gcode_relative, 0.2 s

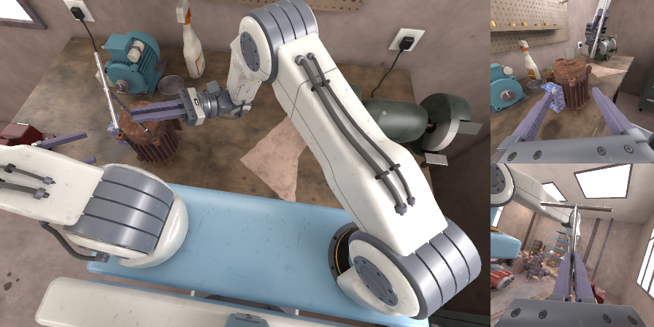R 503 272 312, -55 78 31, 84 50 24, 7. L 471 468 174, 63 -75 -22, -76 -64 0, 80. Camera 221 -9 726, 43 8 -90, 16 -99 -1

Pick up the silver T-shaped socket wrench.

T1 G91 G1 X0.4 Y0.3 Z0.4 A0.0 B0.0 C0.0 S0.0
